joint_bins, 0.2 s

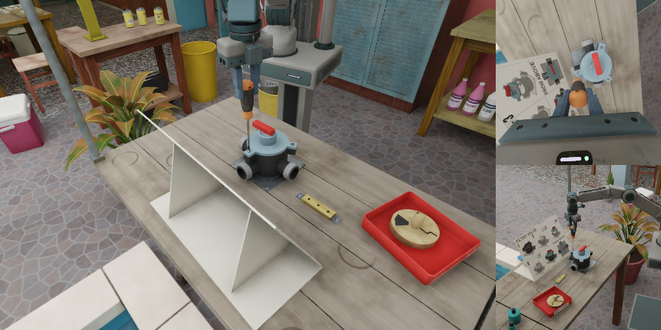R joints -21 50 4 49 -3 82 140, 677 252 269, -1 0 -100, -89 45 0, 30. Torso joints 591. Camera 1201 613 581, -63 -44 -65, -55 83 -3

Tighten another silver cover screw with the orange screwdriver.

132 130 140 118 119 138 59 47 128
